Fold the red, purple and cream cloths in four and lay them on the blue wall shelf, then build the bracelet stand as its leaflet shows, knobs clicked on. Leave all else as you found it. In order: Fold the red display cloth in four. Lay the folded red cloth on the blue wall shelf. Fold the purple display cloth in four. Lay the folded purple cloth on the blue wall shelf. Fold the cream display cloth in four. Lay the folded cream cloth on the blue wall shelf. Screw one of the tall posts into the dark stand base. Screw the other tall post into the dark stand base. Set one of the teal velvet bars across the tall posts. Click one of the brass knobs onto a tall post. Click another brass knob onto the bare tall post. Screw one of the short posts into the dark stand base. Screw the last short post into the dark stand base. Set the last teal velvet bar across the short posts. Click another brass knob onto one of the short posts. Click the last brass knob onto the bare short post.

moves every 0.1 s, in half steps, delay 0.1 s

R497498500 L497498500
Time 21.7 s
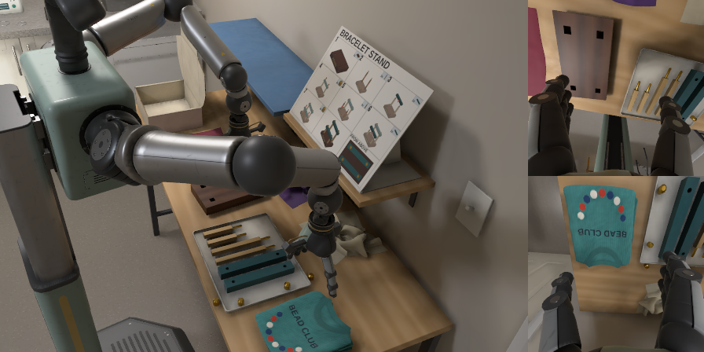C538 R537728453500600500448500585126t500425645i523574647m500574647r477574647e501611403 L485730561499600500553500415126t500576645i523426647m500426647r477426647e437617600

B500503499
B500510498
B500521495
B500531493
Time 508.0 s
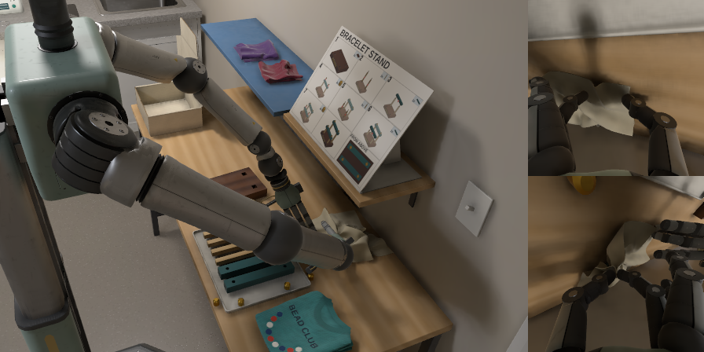C538 R558761501513567573437448558000t500491644i523577645m500508645r477577645e509658410 L537771542547587482484529594050t500517644i523404634m500450647r477397629e450654564

L497506497510496504500
L497508497511496505500
L497508497513494504500
L496508499513494504500
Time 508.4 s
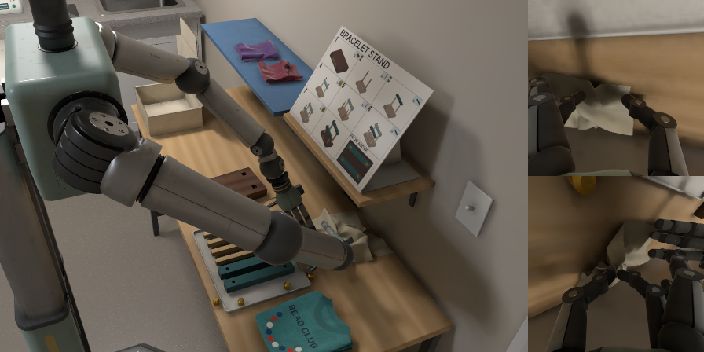C538 R558761501513567573437448558000t500491644i523577645m500508645r477577645e509658410 L537771542545589490480521596052t500517644i523404634m500447647r477397629e452654562

L496508499511494505500
L497508500511494505500
L496508499513494504500
L496508499513494504500
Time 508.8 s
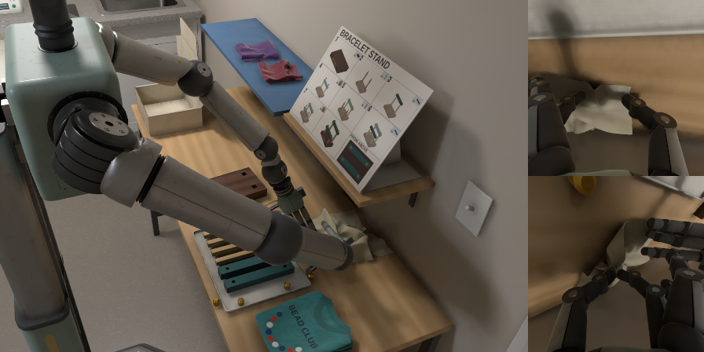C538 R559761501513567573438448558000t500491644i523577645m500508645r477577645e509658410 L538772541542591500475512596052t500517644i523404634m500447647r477397629e454653558

L497508500510494504500
L496508502509496503500
L496508502506498503500
L494508503503498503500
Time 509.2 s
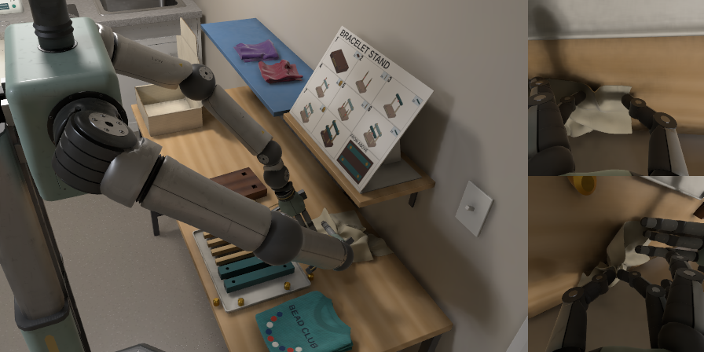C538 R559761501513567573437448558000t500491644i523577645m500508645r477577645e509658410 L538772541541591508472504596052t500517644i523404634m500447647r477397629e456654553

L494508503501498501500
hold
hold
L494506503t500500501i500494495m500503500
Lm500507500
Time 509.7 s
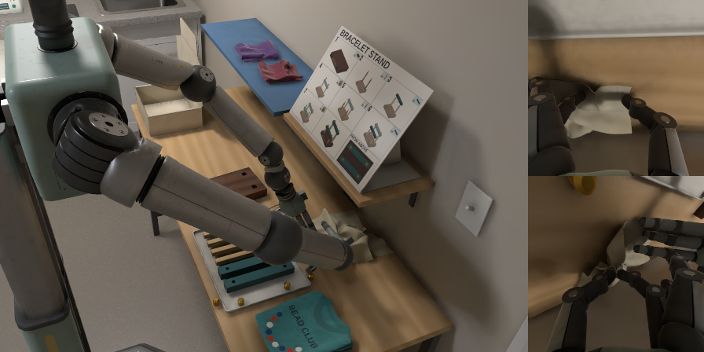C538 R559761501513567573438448558000t500491644i523577645m500508645r477577645e509658410 L538772541540591510471502596052t500517644i523404634m500447647r477397629e457654552

Lt500500501m500510500
Lm500511500
Lm500511500
Lm500511500
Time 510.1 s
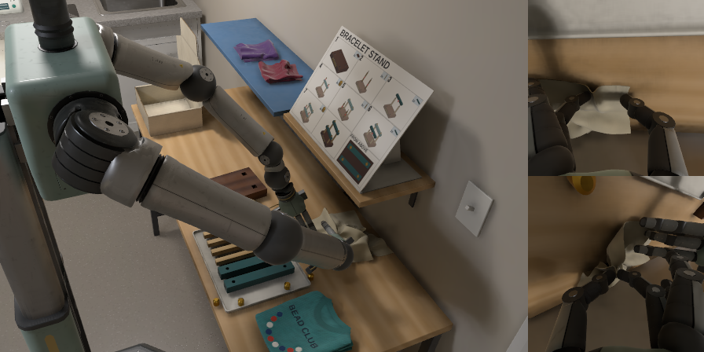C538 R558761501513567573437448558000t500491644i523577645m500508645r477577645e509658410 L538772541540591510471502596041t500515643i523398630m500457647r477397629e457654552

Lm500512500
Lm500512500
Lm500512500
Lm500513500
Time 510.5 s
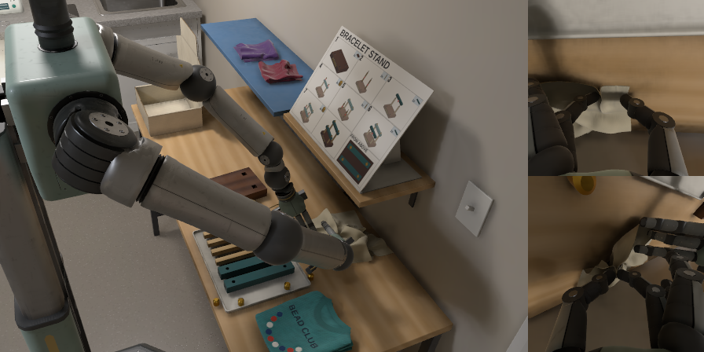C538 R558761501513567573437448558000t500491644i523577645m500508645r477577645e509658410 L538772541540591510471502596028t500515644i523398630m500469647r477397629e457654552

Lm500513500
L496506499t500496499m500508497r500501501
Lt500488496i500503503m500516493r500504503
Lt500483494i500507506m500521490r500507506
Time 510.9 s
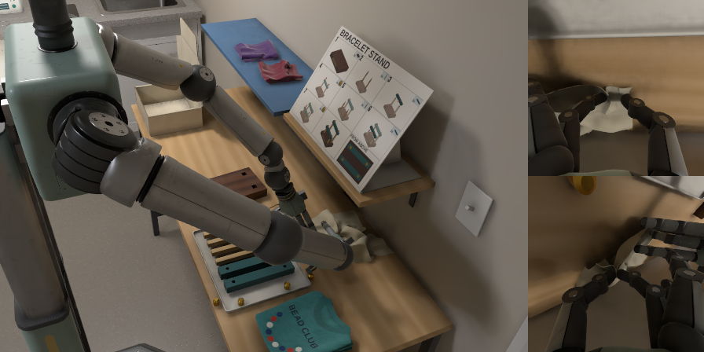C538 R559761501513567573437448558000t500491644i523577645m500508645r477577645e509658410 L538772541540591510471502596017t500515644i523398630m500481647r477398629e457654552

Li500508506m500517493r500506505
Lt500489497i500507506r500506505
L496502496t500491497i500506505m500511496r500506505
Lt500493498i500507504m500508498r500506504
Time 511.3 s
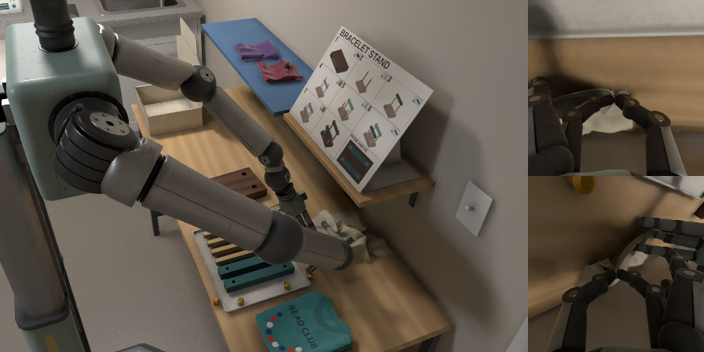C538 R559761501513567573438448558000t500491644i523577645m500508645r477577645e509658410 L538772541540591510471502596000t500507642i523406636m500490642r477404635e457654552

L497502494t500496499i500505503m500505499r500505503
Lt500497500m500502501r500504502e505500486
L496502496t500498500i500498498m500500501r500505503
Lt500499500i500495497m500498501
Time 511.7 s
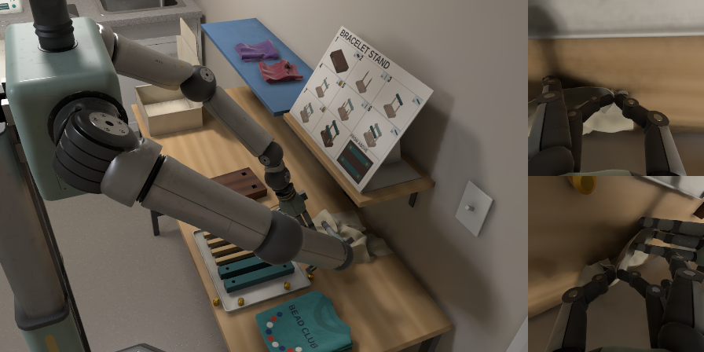C538 R559761501513567573437448558000t500491644i523577645m500508645r477577645e509657410 L538772541540591510471503596000t500507643i523414642m500489643r477412640e457654551

Lt500499500i500493495m500498501r500502501
Lt500500501i500492494m500497502r500498498
Li500492494m500497502r500494496
Lt500501501i500492494r500492495
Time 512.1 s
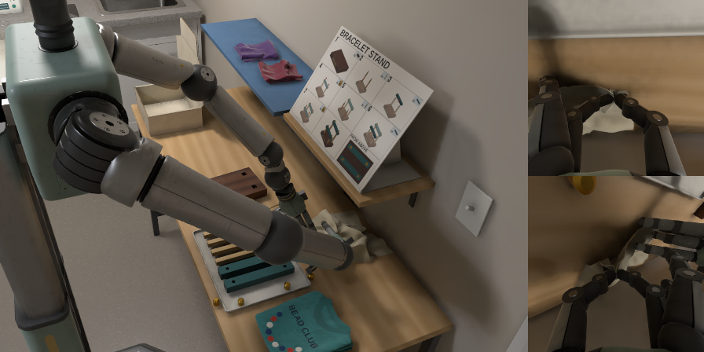C538 R559761501513567573438448558000t500491644i523577645m500508645r477577645e509658410 L538772541540591510471503596001t500507643i523411640m500488644r477415642e457653551

Li500492494r500493495
Li500493494r500494496
Li500494495r500495497
Lm500498501r500496497
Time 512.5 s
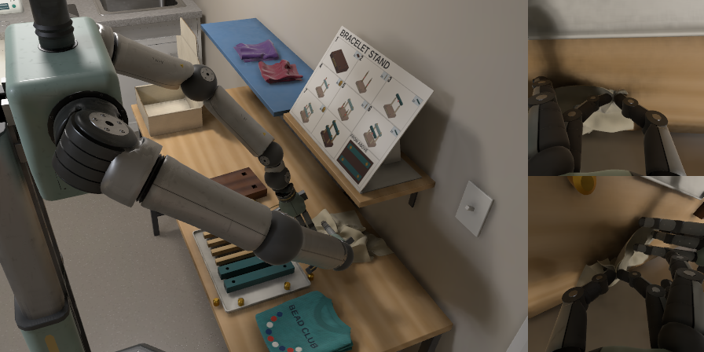C538 R559761501513567573438448558000t500491644i523577645m500508645r477577645e509658410 L538772541540591510471502596003t500507644i523406636m500486646r477406636e457653551

Li500495496
Li500495496r500498498
hold
Lr500494495
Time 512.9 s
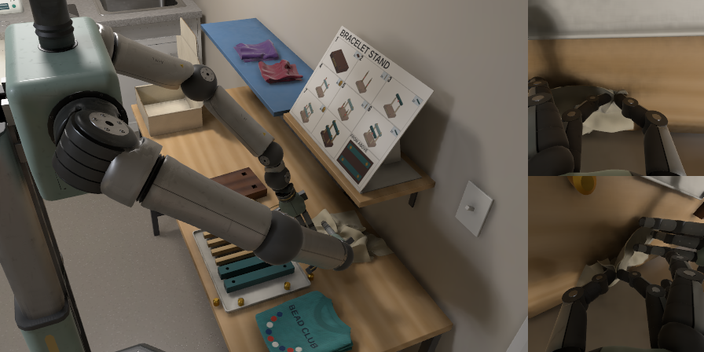C538 R559761501513567573438448558000t500491644i523577645m500508645r477577645e509658410 L538772541540591510471502596004t500507644i523402633m500485646r477405636e458653551

hold
Lt500498499m500505498
Lt500493497i500502501m500513495r500499499
Lt500487494i500505504m500520491r500503502
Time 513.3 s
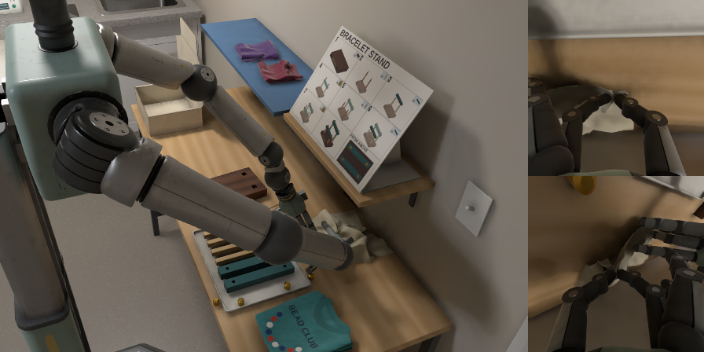C538 R559761501513567573438448558000t500491644i523577645m500508645r477577645e509658410 L538772541540591510471502596002t500506643i523400632m500486646r477402633e458653551

Lt500487494i500506505m500520490r500505504
Li500506505r500505503
Li500507505m500520490r500503502
L494502500
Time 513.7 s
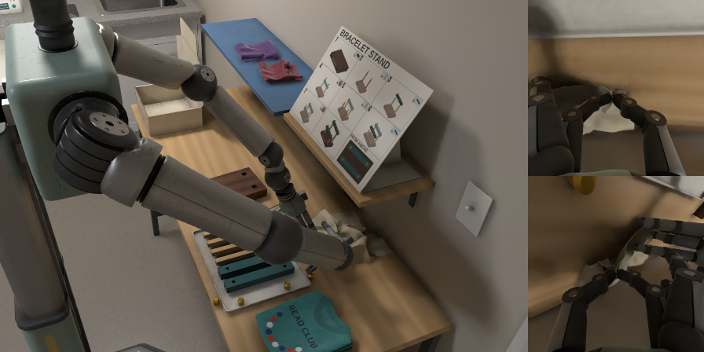C538 R559761501513567573438448558000t500491644i523577645m500508645r477577645e509657410 L538772541540591510471503596000t500504643i523406637m500487645r477409639e458653551

Lr500505503
Li500504502
Li500504502
Li500504502r500504502
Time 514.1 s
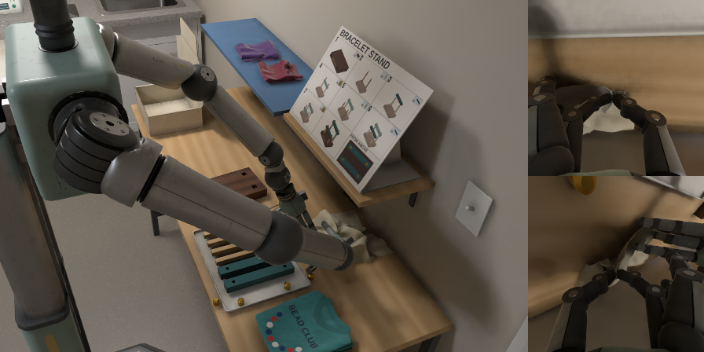C538 R559761501513567573438448558000t500491644i523577645m500508645r477577645e509657410 L538772541540591510471503596000t500504643i523414641m500487645r477414641e457653551

Li500505503r500504502
Li500505503r500504502
L494502500r500504502
Li500503501
Li500502501
Li500502501r500502501
Li500503501
hold
L493498502
L493496504i500504502
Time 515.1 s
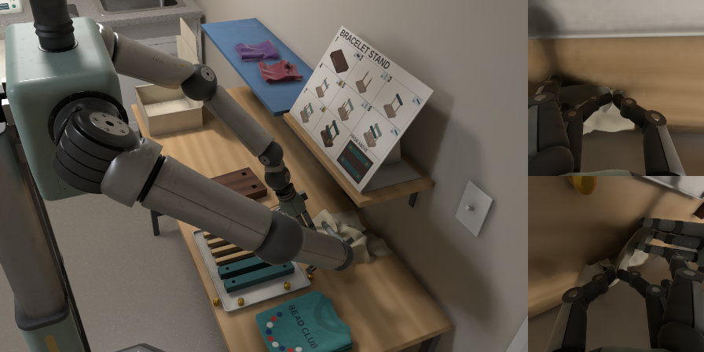C538 R559761501513567573438448558000t500491644i523577645m500508645r477577645e509657410 L538772540540591509471503596000t500504643i523418643m500487645r477421645e457653552

L493492504
L493486504t500491496m500517493r500501500
L493482504t500495498i500503501m500510496
L494482503t500497499m500508497r500501500
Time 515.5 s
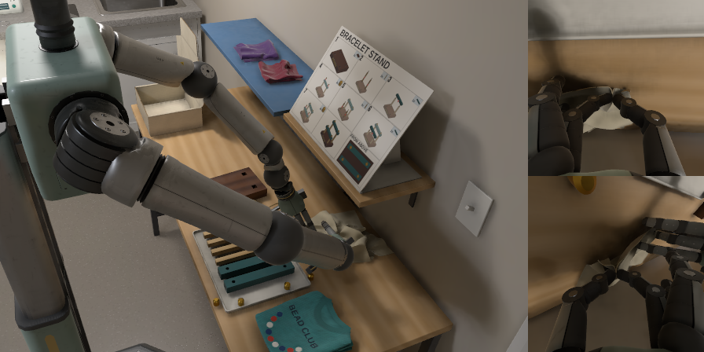C538 R559761501513567573438448558000t500491644i523577645m500508645r477577645e509657410 L537770541539591510471502596000t500504643i523421645m500487645r477421645e457652554

L494486503t500496499i500501500
L494488503
L496490504i500499500
hold
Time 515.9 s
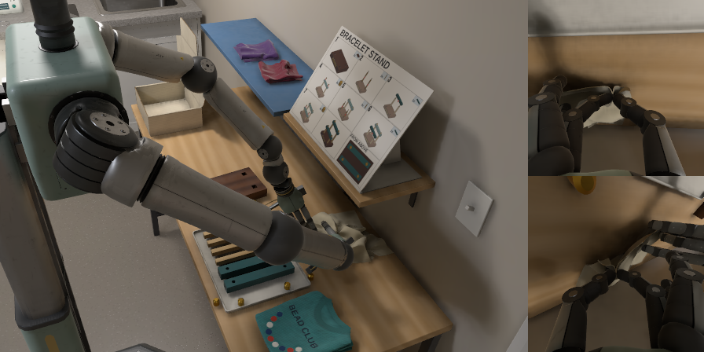C538 R559761501513567573438448558000t500491644i523577645m500508645r477577645e509657410 L537768542540591510471502596000t500504644i523423645m500487646r477423645e457649557

L497496500m500509497
hold
Lt500495498
hold
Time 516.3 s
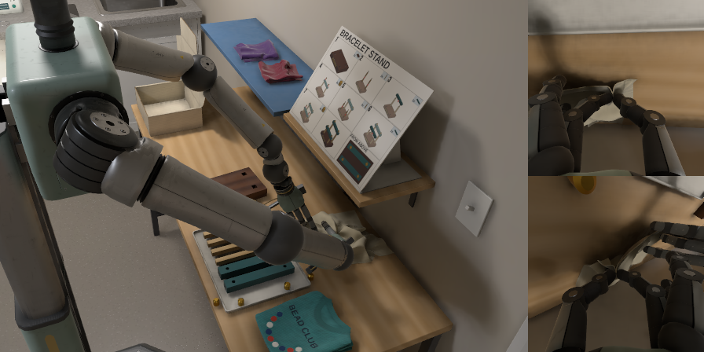C538 R559761501513567573438448558000t500491644i523577645m500508645r477577645e509657410 L537767542539591510471502596000t500504644i523422645m500487646r477423645e457649557

hold
L497500500t500497498i500498499m500507497r500497499
L497504500503498500500t500506500i500488494m500500499r500488494
L496506502t500517501i500480488m500493500r500482489
L497504503503500500500t500519501i500482488m500489501r500482488
L499500501501500501500i500486489r500487491
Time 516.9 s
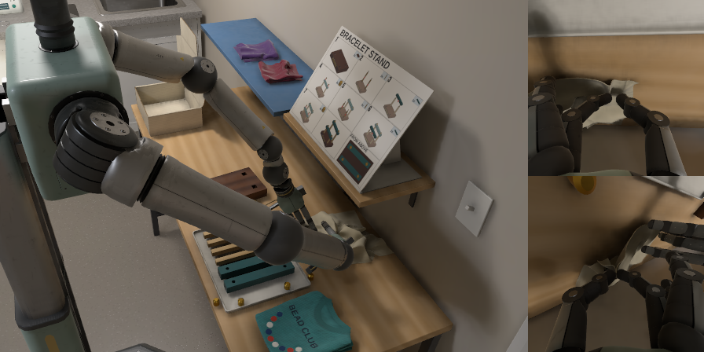C538 R559761501513567573438448558000t500491644i523577645m500508645r477577645e509657410 L536768542539591511470501595010t500513644i523408638m500485645r477409638e457650556

Lr500491493
L497498500i500495496
Lt500502500
Lr500498498
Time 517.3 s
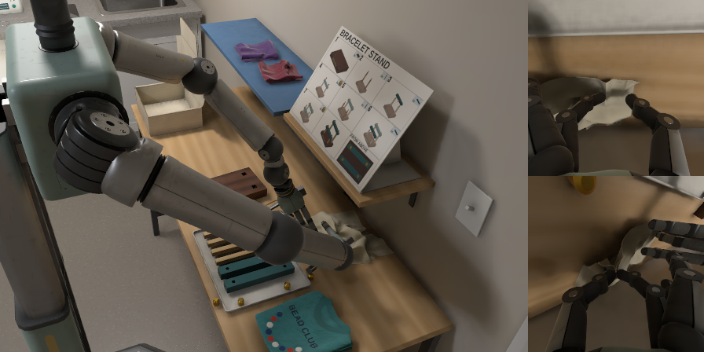C538 R559761501513567573438448558000t500491644i523577645m500508645r477577645e509657410 L536768542539592512470500595029t500524645i523397629m500477647r477400631e457650555

Lr500497497
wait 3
L497500500
L496502499499500499500
L496504496497502497500
L496506496496502499500
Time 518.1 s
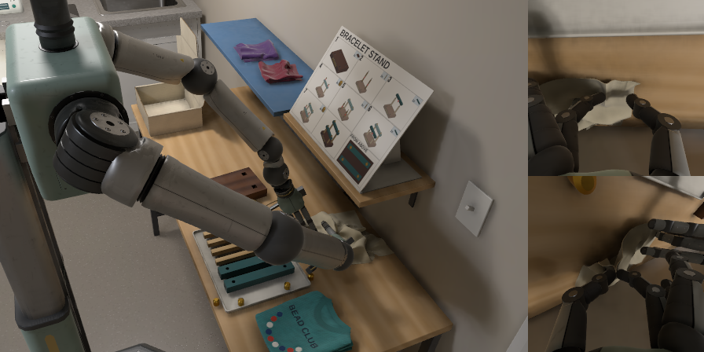C538 R559761501513567573438448558000t500491644i523577645m500508645r477577645e509657410 L536769542539591511470501595030t500524645i523397629m500477647r477400631e457650555

hold
L496502499499500499500
L496500499499502499500
hold
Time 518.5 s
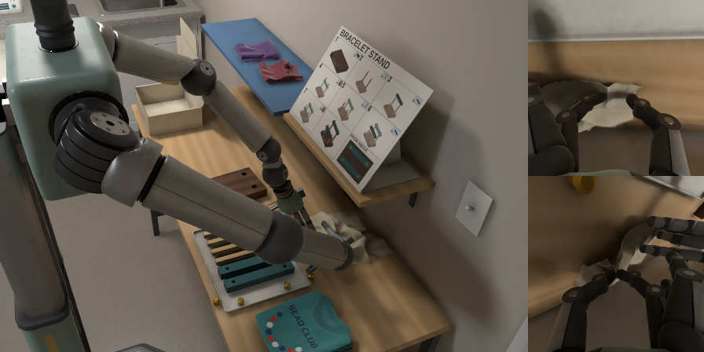C538 R559761501513567573438448558000t500491644i523577645m500508645r477577645e509657410 L536770541540591509471503596030t500524645i523397629m500477647r477400631e456651556

hold
L497498500
hold
L497500500
L497502500
L497506500
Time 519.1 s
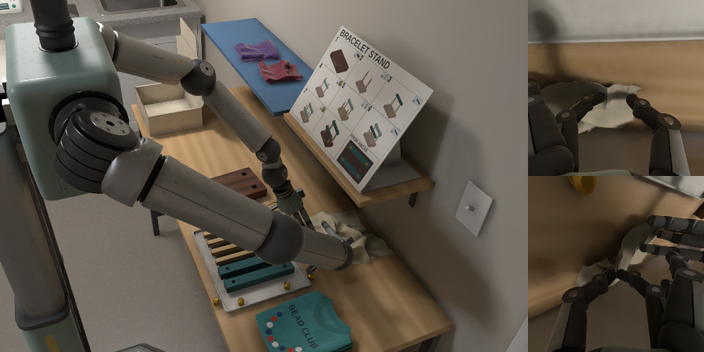C538 R559761501513567573438448558000t500491644i523577645m500508645r477577645e509657410 L536771541540591508472504596030t500524645i523397629m500477647r477400631e456652556

L497508500
L497506500
hold
hold
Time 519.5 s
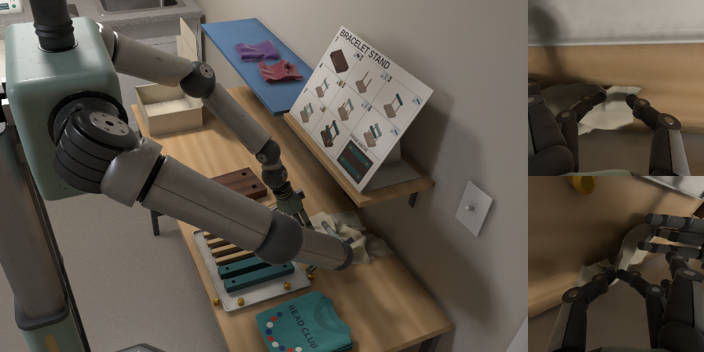C538 R558761501513567573437448558000t500491644i523577645m500508645r477577645e509657410 L536772542540591509472503596029t500524644i523397629m500477647r477400631e456653555

Lt500501501
L497504497
Lt500502501
Lt500500501m500502500r500498498
L497504497t500496500m500505500
L498504496
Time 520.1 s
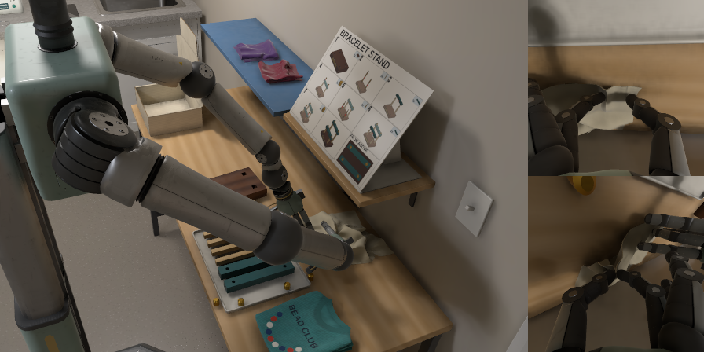C538 R558761501513567573437448558000t500491644i523577645m500508645r477577645e509658410 L536772542540591509472503596029t500524645i523397629m500477647r477400631e456653554

L498504493t500495500m500505500
L500504492m500505500
Lt500495500
Lt500498500m500501500
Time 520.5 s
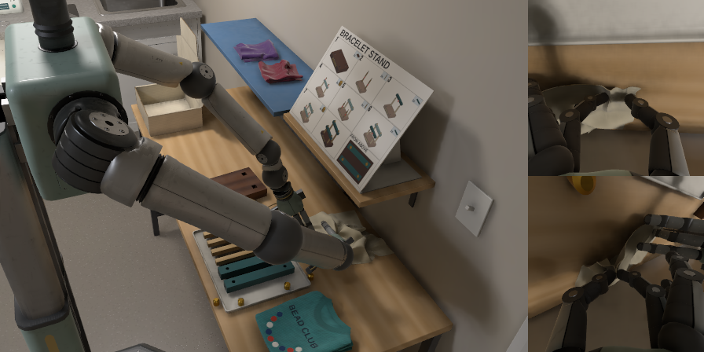C538 R558761501513567573437448558000t500491644i523577645m500508645r477577645e509658410 L537772541540591509472503596021t500521645i523397629m500482647r477401632e457653554

Lt500494498i500502502m500509497r500498498
Lt500488496i500505504m500518493r500501501
Lt500484494i500506505m500523489r500504503
Lt500486495i500506505m500517492r500506505
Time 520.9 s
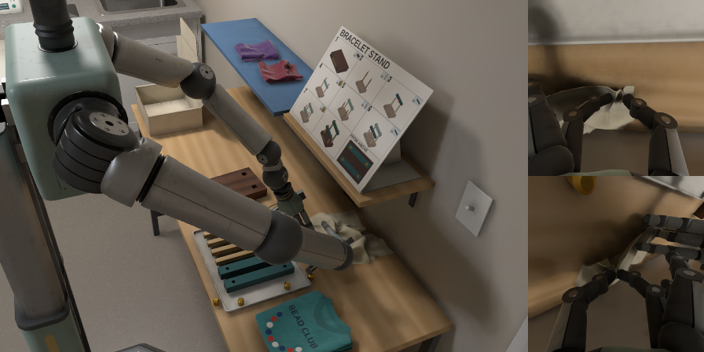C538 R559761501513567573438448558000t500491644i523577645m500508645r477577645e509658410 L537772541540591509472503596008t500517644i523399631m500492644r477402633e457653554

Lt500491497i500506505m500510496r500506505
Lt500495499i500506505m500505499r500507505
Lt500497500i500507505m500502500r500505503
Lt500498500m500500501r500502501
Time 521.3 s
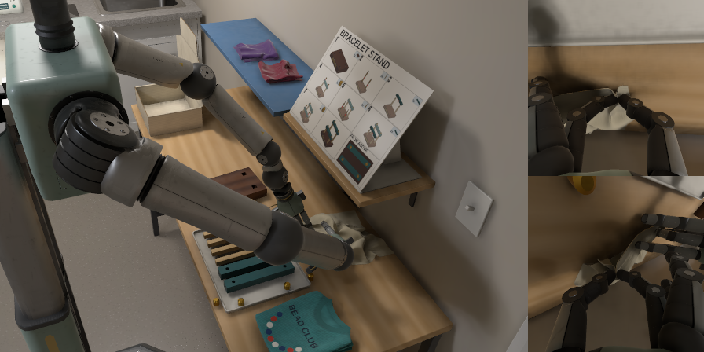C538 R559761501513567573438448558000t500491644i523577645m500508645r477577645e509657410 L537772541540591509472503596000t500513643i523406637m500495643r477409638e457653554

Lt500499500i500501501m500499501r500497498
Lm500498501r500493495
Li500496497m500500501r500491494
Lt500494498i500496497m500507497
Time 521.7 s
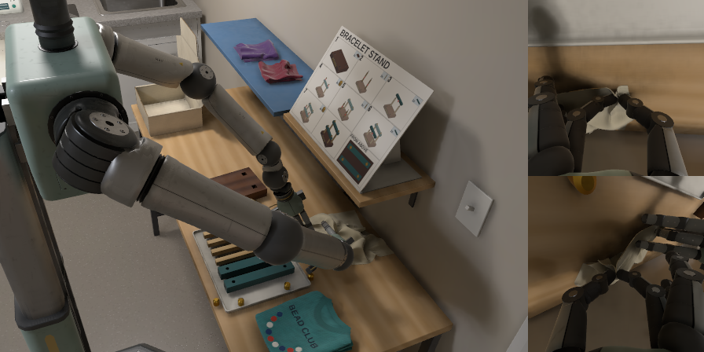C538 R559761501513567573438448558000t500491644i523577645m500508645r477577645e509657410 L537772541540591509472503596001t500513643i523410639m500494644r477412641e456653554

Lt500489496i500498499m500515493r500496497
Lt500487495i500503502m500518491r500501500
Lr500503502
L496500499r500505503
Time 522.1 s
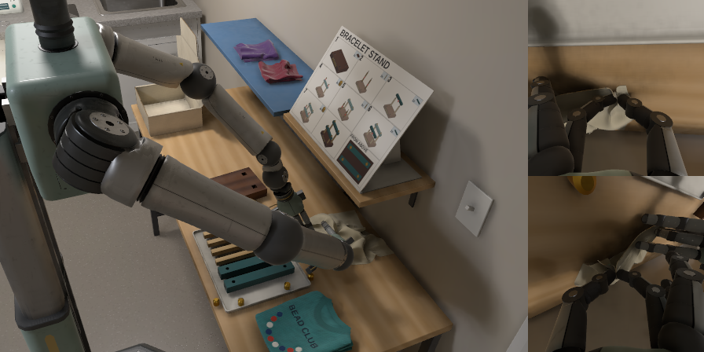C538 R559761501513567573438448558000t500491644i523577645m500508645r477577645e509658410 L537772541540591509472503596000t500511643i523407638m500494644r477408638e456653554

Lr500507504
hold
Li500497498r500506503
Lr500506503
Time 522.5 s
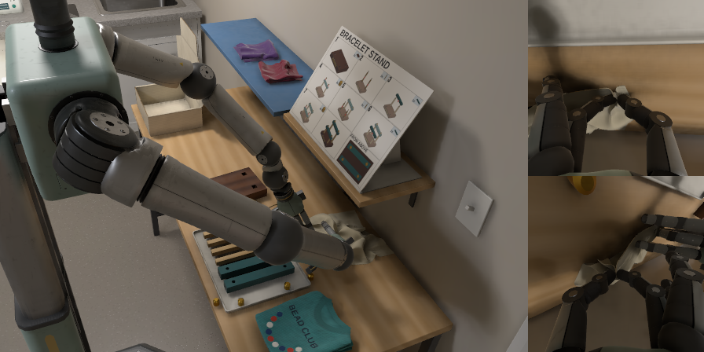C538 R559761501513567573438448558000t500491644i523577645m500508645r477577645e509658410 L537772540540591508472504596000t500511643i523414642m500494644r477415642e456653554

Lr500505503
Lr500505502
hold
hold
R497498500499500499500 L496498502
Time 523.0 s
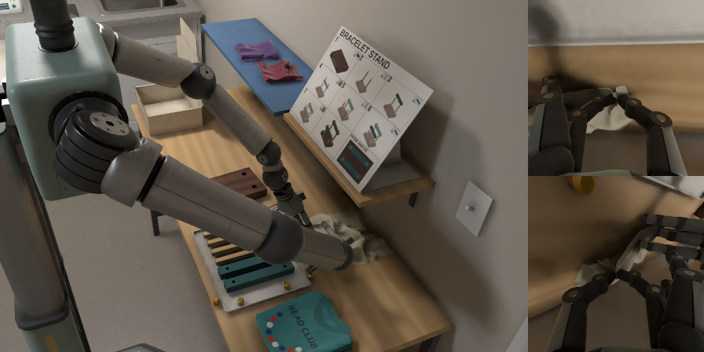C538 R559761501513567573438448558000t500491644i523577645m500508645r477577645e509657410 L537772540540591508472504596000t500511643i523413642m500494644r477422645e456653554

L494496503
R499496499497502500500 L494490503t500488495
R497494497496502499500 L496484504t500493497i500498499m500512494r500501501
R496492499493502499500 L496480507t500496499m500507498
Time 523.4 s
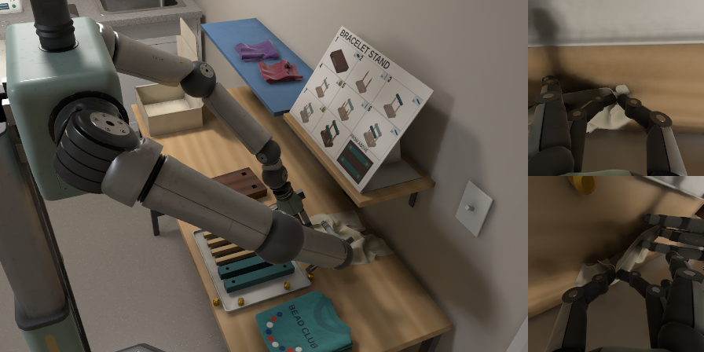C538 R559761501513568572438449560000t500490644i523577645m500508645r477577645e509657410 L536771541540591508472504596000t500511643i523413642m500494644r477422645e456652555

R494492497493502499500 L495476509
R494490497493502499500 L495476509
R494492497493502499500 L495476506t500495498m500508497
R493490499490504499500 L493476507501498501500e506482505
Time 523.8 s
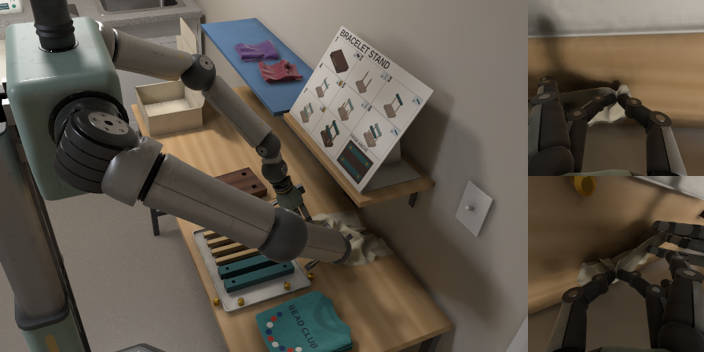C538 R558760501515571568438453563000t500490644i523577645m500508645r477577645e511654409 L536766542540591508472504596000t500511644i523412640m500493645r477423646e456649559

R491490497484506499500 L493476507503496503500
R490486499482508499500 L492476506503496503500
R489486498482508499500 L490476505503496503500
R489484498484506499500 L489476506503496503500
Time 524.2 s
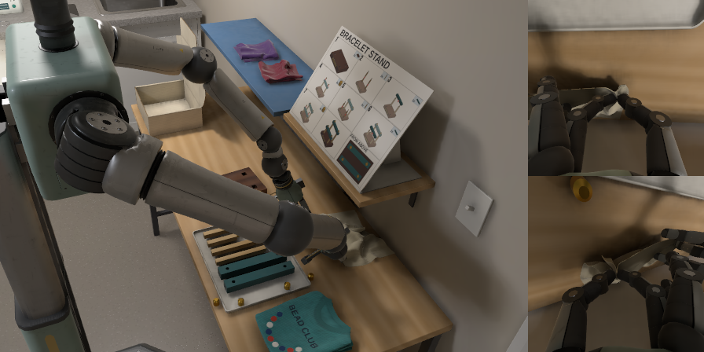C538 R557758500518578559441460571000t500491644i523577645m500508645r477577645e513650409 L535762543538592511469502595001t500511644i523412640m500493646r477423646e456645561

R487484496484506499500 L487476505503496503500
R484482496483508498500 L486478503503496503500t500494498m500510496
R482480499483508498500 L486478500500496503500r500499499
R484482499486506500500 L489480500500496503500t500493498m500510496
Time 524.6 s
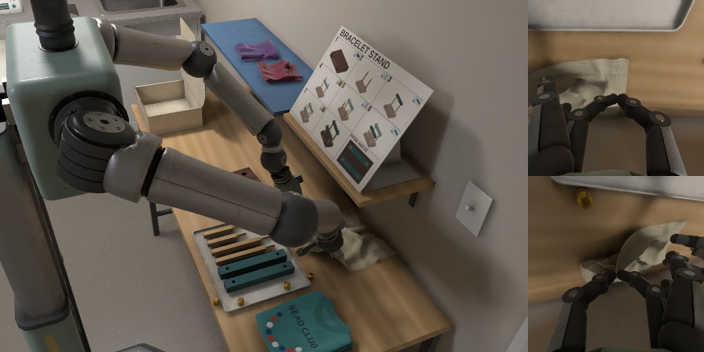C538 R554755500522585548445470578000t500491644i523577645m500508645r477577645e515645410 L532757544536592513467499594000t500510643i523412640m500496645r477423646e456642564

R489486500489504500500 L490484502t500500502i500486489m500499502r500474483
R492490500492502500500 L492490500501498501500t500498502m500500502r500475484
R492494500 L494494500t500497501
R496496499499500499500 L497496497t500497499m500504498
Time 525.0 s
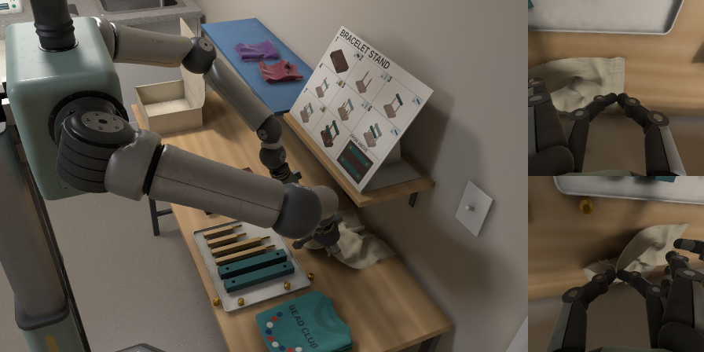C538 R552753500523588541447476581000t500491644i523577645m500508645r477577645e516642412 L531754545535593515465498594000t500510645i523400632m500494647r477401632e456640565

Lt500493497i500501501m500511495r500504503
Lt500496498i500504504m500507497r500506505
Li500505504r500506505
Lt500498499m500504498
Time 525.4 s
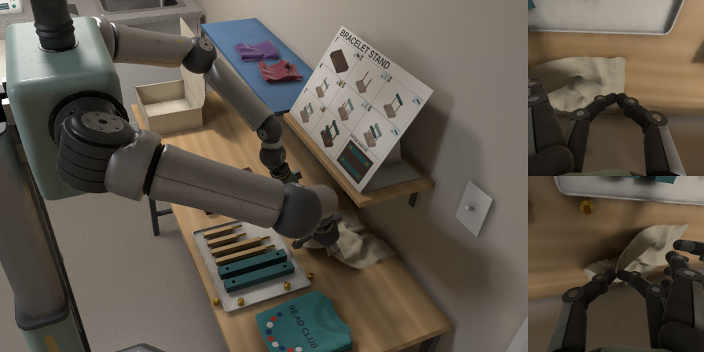C538 R552753499523588541447476581000t500491644i523577645m500508645r477577645e516642412 L531754545534593515465498593000t500509645i523401632m500495647r477403634e456640565

R497498500503500500500 L497500500t500507500i500499499m500494500r500499499
R500500500506498500500 L496502499t500518500i500495496m500480500r500495496
R501502499510496501500 L494504497500498497500t500522500i500494495m500476500r500493494
R503502500513494501500 L491508497m500480500
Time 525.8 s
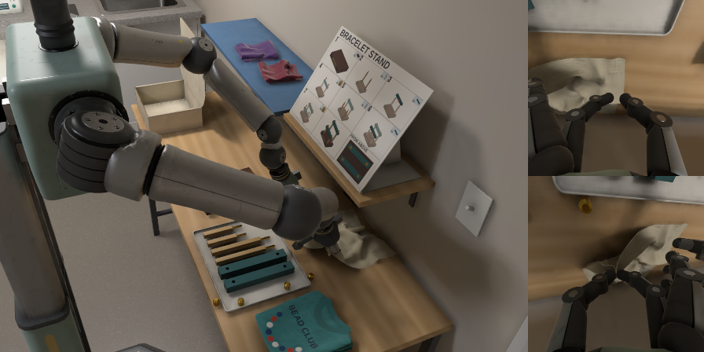C538 R553753500523587544446474580000t500491644i523577645m500508645r477577645e516643411 L531755544535593515464498593016t500518645i523400631m500485647r477402633e456640565

R504504501517494502500 L491512497500496497500
R507504501520494502500 L491514497500496497500
R506506500523492502500 L493514496500496497500
R504506501523492502500 L494514497
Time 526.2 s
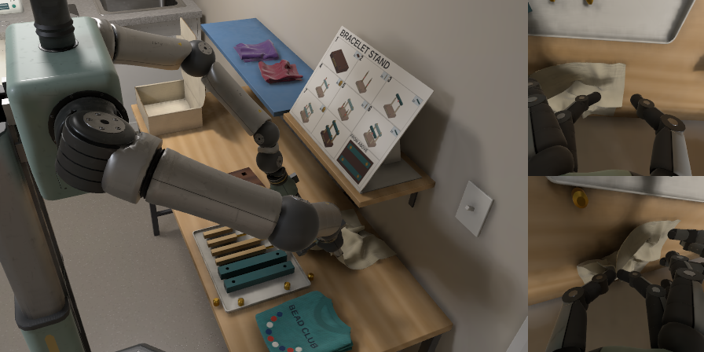C538 R554754500519581555443463574000t500491644i523577645m500508645r477577645e514646407 L529758544536592516462499592044t500531645i523397629m500470647r477398629e455642565

R504506501520492502500 L494516497500498497500
R504506504518494501500 L497518497500498497500
R503508506514494500500 L500518497
R502510507511496500500 L501518493
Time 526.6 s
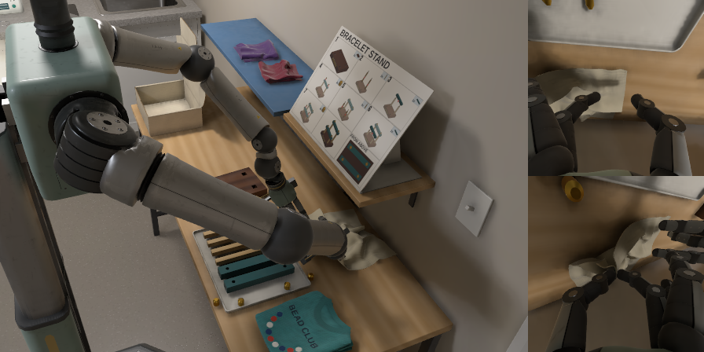C538 R556756500515572567440453564000t500491644i523577645m500508645r477577645e512651405 L529762543537591516460500592045t500532645i523397629m500469647r477398629e455645564

R502510507510496501500 L501518490
R502508507510496501500 L502516489
R499506507510496501500 L502516489
R496504504508498500500 L502516489
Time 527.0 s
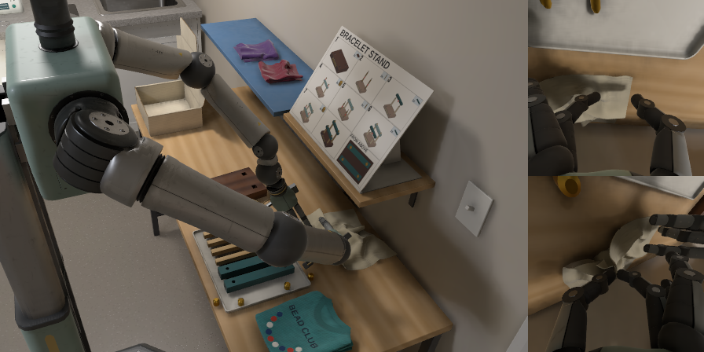C538 R556758502512567573438447559000t500491644i523577645m500508645r477577645e510655407 L530766541537591516460500592045t500532645i523397629m500469647r477398629e455648560

R494502503 L504512490
R496500504503500500500 L504506493
R497500503 L503504494
R496500502
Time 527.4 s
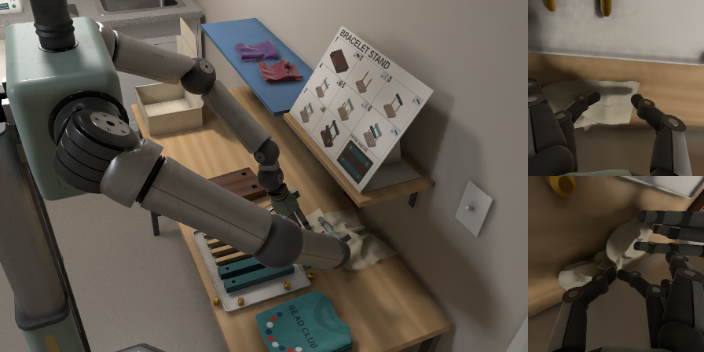C538 R556759503512564576438445556000t500491644i523577645m500508645r477577645e509657408 L532769539537591516460500592045t500532645i523397629m500469647r477398629e456651557

hold
L497498500
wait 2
L500500500
L501504499
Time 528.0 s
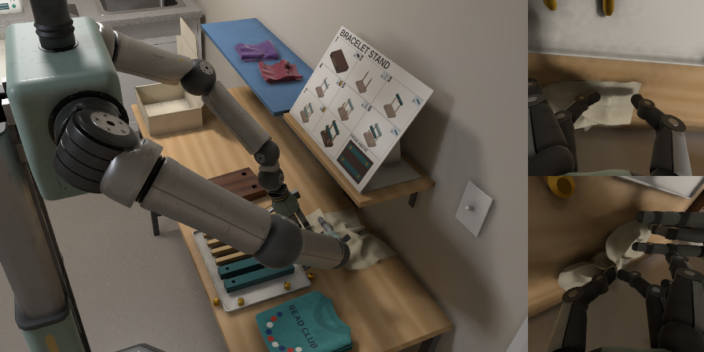C538 R556759503512564576438445556000t500491644i523577645m500508645r477577645e508658408 L532769539537591516460500592045t500532645i523397629m500469647r477398629e456651556

L501506499499500499500
L500504500
hold
hold
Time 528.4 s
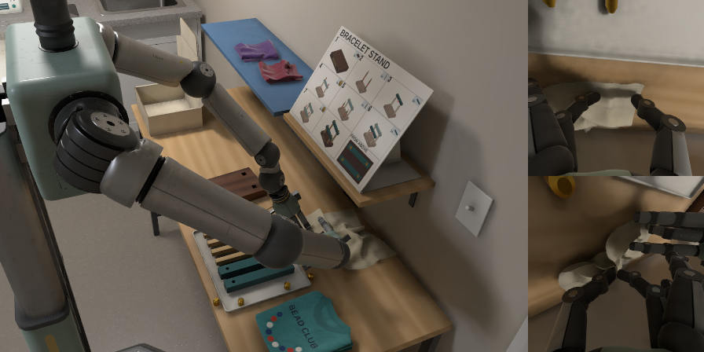C538 R556759503512564576438445556000t500491644i523577645m500508645r477577645e508658408 L533770539538591516460501592045t500532645i523397629m500469647r477398629e456653555

L499498501
hold
hold
L497500500
L497502500
